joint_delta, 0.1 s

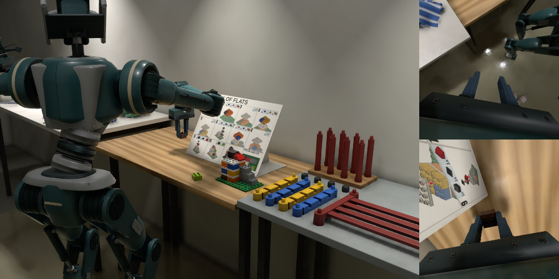R joints 68 33 -70 83 -109 95 -8, 525 -175 89, 1 0 -100, -81 58 0, 30. L joints 98 102 -70 99 114 -112 -70, 285 501 322, 9 -33 -94, -97 -24 -1, 40. Torso joints 339. Base. Camera -1185 -809 584, 92 27 -28, 28 -96 -1

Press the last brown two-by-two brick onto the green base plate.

R509560527602534550592470 L500500500500500500500500 B500500500
